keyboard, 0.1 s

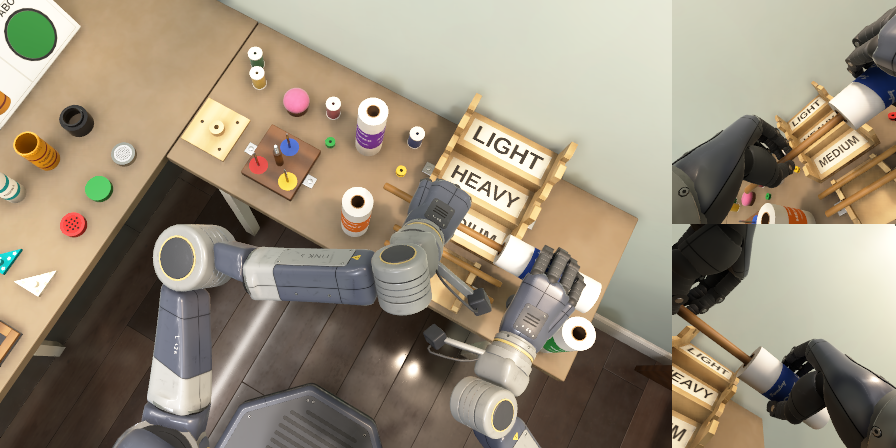R 314 853 151, 45 66 60, 31 -74 59, 45, tips 15 13 125, 21 73 125, 4 73 125, -12 72 122, -28 70 109. L 165 852 233, 5 98 21, -55 20 -81, 7, tips 16 -36 124, 22 -58 125, 4 -58 125, -12 -56 122, -28 -54 109. Base. Camera 1080, 0 97 25, 100 0 0

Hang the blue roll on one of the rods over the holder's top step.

R> a9 w5 x15 thumb -1 0 -1 L> d7 s4 x7
